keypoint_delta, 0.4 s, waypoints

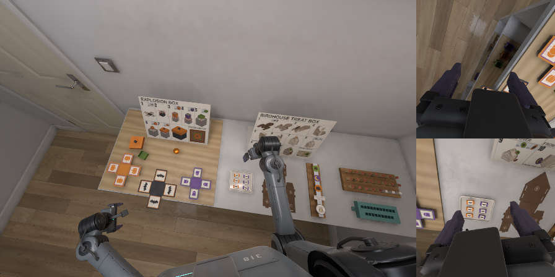R 247 787 198, 0 100 0, 98 0 20, 94. L -465 878 -90, -6 100 6, -14 -7 99, 94. Base. Camera 989, 0 93 36, 100 0 0

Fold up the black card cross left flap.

R500500500 L509517498488464547462512553 B500500500
